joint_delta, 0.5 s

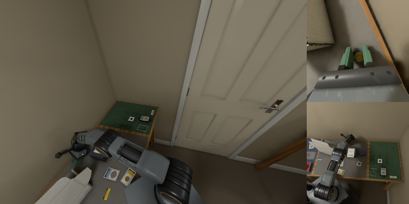R joints -34 78 47 -139 -59 -107, 514 439 841, -26 50 -83, 88 48 1, 26. Torso joints 562. Base. Camera 12 123 1600, 66 -39 -65, -51 -86 0

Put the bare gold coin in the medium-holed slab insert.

R509451548504507510497
